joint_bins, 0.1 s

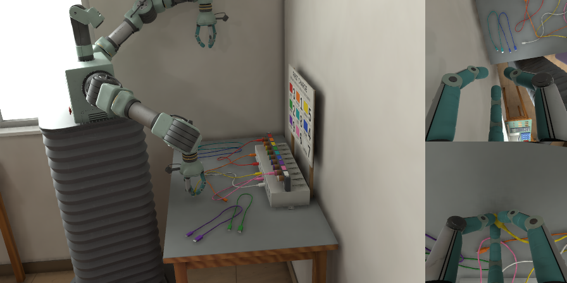R joints 64 60 -106 126 76 -79 52, 325 -274 38, 3 3 -100, 70 71 4, 7, tips 0 -10 143, 12 4 144, -11 5 144. L joints 129 11 -132 44 -84 122 -110, 599 176 528, 0 0 -100, 0 -100 0, 30, tips 0 23 147, 20 -11 147, -20 -11 147. Torso joints 444. Camera -118 -1737 902, 32 86 -39, 93 -37 -7

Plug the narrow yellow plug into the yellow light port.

128 128 128 128 128 128 128 0 128 129 127 127 128 127 129 128 127 128 128 128 128 128 128 128 55 128 128 128 128 128 128 128 128 128 128
